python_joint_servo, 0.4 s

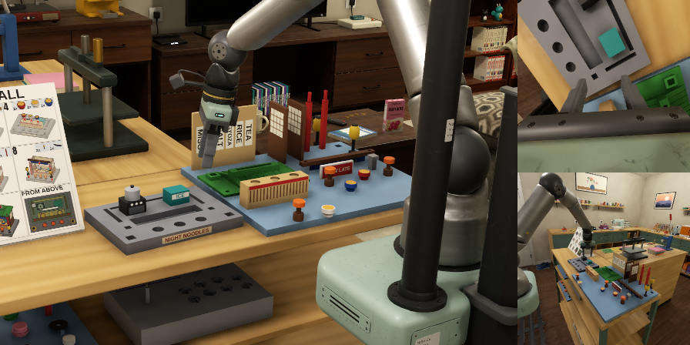R joints 7 32 34 105 -15 41 -37, 528 199 128, 7 17 -98, 93 -36 0, 50. Torso joints 578. Base. Camera -898 950 701, 80 -49 -35, -51 -86 4
arm.servo_j([0.126, 0.558, 0.590, 1.837, -0.254, 0.712, -0.650])
arm.gripper.move(0.050)
torso.move(0.578)
base.move(0.000, 0.000, 0.000)

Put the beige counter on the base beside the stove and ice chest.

arm.servo_j([0.338, 0.514, 0.636, 1.940, -0.364, 0.795, -1.006])
